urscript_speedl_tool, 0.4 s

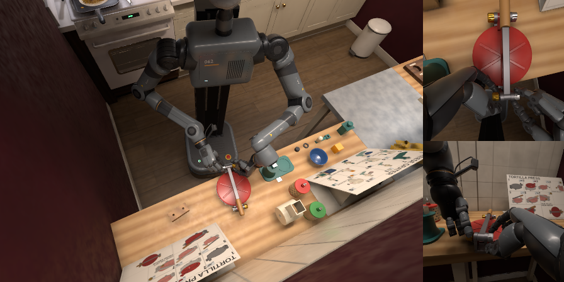R 89 1014 371, 64 72 -26, -1 -34 -94, 12, tips 17 26 124, 25 67 125, 6 44 74, -13 40 66. L 150 1011 380, -69 56 47, -36 -82 44, 13, tips 17 -26 124, 25 -67 125, 6 -43 75, -13 -40 66. Base. Camera 1070, 3 89 45, 100 -4 0

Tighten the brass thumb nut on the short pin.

speedl(in_tool([0.000, 0.000, 0.000, 0.00, 0.00, 0.00]), a=5) # right
rq_move(244) # right
set_thumb([0.001, 0.014, 0.001]) # right
set_index([0.000, -0.007, 0.001]) # right
set_middle([0.000, 0.000, 0.000]) # right
set_ring([0.000, 0.000, 0.000]) # right
speedl(in_tool([0.000, 0.000, 0.000, 0.00, 0.00, 0.00]), a=5) # left
rq_move(243) # left
set_thumb([0.000, -0.013, 0.000]) # left
set_index([-0.001, 0.014, -0.001]) # left
set_middle([0.000, 0.000, 0.000]) # left
set_ring([0.000, 0.000, 0.000]) # left
set_base([0.000, 0.000, 0.000])
